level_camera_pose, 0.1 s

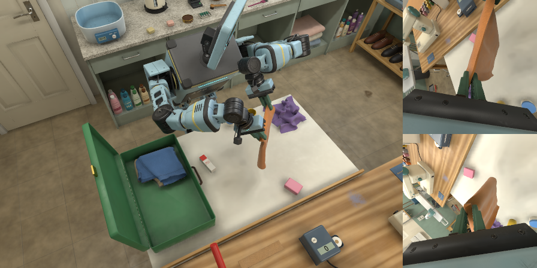R 217 920 639, 59 81 -1, -78 58 23, 13. L 268 920 796, 45 79 -41, -79 57 22, 7. Base. Camera 1240, -2 81 58, 100 3 0
R554730410559581499422558523013 L567730449545579459421557522007 B500500500

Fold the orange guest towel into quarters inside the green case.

R554725408562578492427562529006 L570725446545577454426561528006
